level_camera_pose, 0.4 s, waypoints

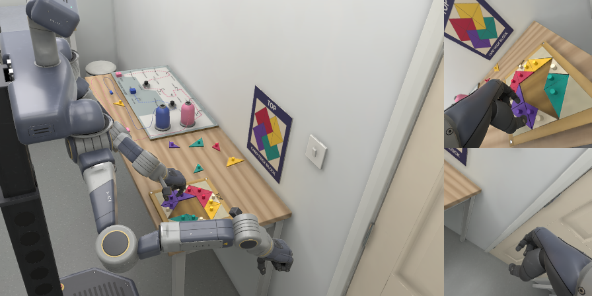R 210 951 767, 0 100 0, 90 0 45, 18, tips 15 24 125, 15 70 126, 7 43 74, -10 40 66, -22 39 60. L -98 1036 1134, -12 98 16, -83 -1 -56, 18, tips 15 -24 124, 15 -69 125, 6 -45 70, -10 -40 64, -22 -39 57. Base. Camera 1094, 4 58 81, 100 -8 0
R552738442500600500590500545018t500500500i500500500m500500500r500500500l500500500 L475759533488598516417499444018t500500500i500500500m500500500r500500500l500500500 B500500500

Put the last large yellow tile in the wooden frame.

Rl501500499 L488753550491599512416499446018m500500503r500500502l501500501
